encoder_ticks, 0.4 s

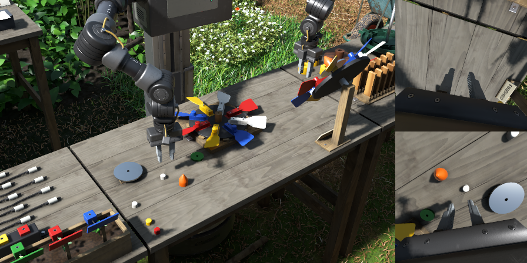R joints 88 36 -124 98 -56 -6 -21, 490 -300 73, 0 0 -100, -14 -99 0, 32. L joints 98 64 -125 129 -65 -15 -111, 350 400 145, 0 0 -100, 99 15 0, 32. Torso joints 885. Base. Camera 1664 -814 1119, -71 38 -59, 48 88 0
3051,2457,638,3167,1415,1978,1809,32,3164,2781,622,3519,1303,1882,788,32,885,0,0,2048

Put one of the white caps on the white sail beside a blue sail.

3010,2466,666,3067,1419,1999,1717,32,3169,2783,624,3522,1299,1885,790,32,883,0,0,2048
